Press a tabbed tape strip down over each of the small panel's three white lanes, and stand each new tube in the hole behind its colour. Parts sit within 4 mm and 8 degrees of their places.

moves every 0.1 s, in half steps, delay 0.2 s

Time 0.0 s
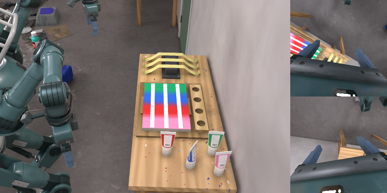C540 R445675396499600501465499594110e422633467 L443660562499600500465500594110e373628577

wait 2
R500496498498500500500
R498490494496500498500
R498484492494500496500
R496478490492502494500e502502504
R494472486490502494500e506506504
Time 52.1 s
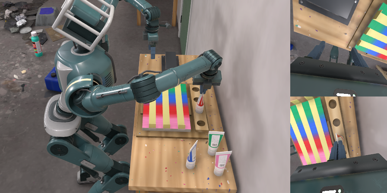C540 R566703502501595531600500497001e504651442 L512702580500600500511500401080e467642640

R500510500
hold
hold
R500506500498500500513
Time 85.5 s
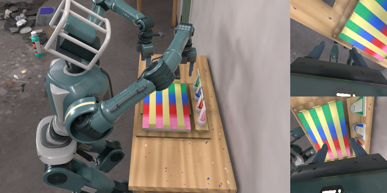C540 R541694523501600500600499496070e515644453 L505702554500600500525500403080e452642607

hold
hold
hold
hold
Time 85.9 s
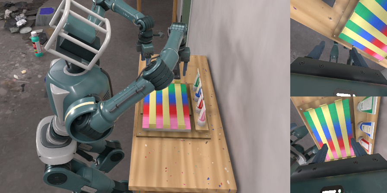C540 R538694523500600500600500496070e515643452 L505702554500600500525500403080e452642607

hold
hold
hold
hold
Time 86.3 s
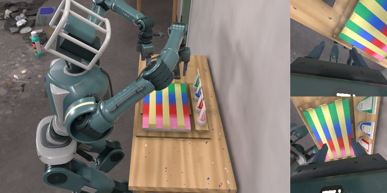C540 R538694523500600500600500496070e515643452 L505702554500600500525500403080e452642607

hold
hold
hold
hold
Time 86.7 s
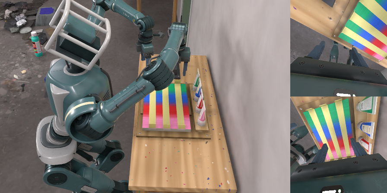C540 R538694523500600500600500496070e515643452 L505702554500600500525500403080e452642607

done
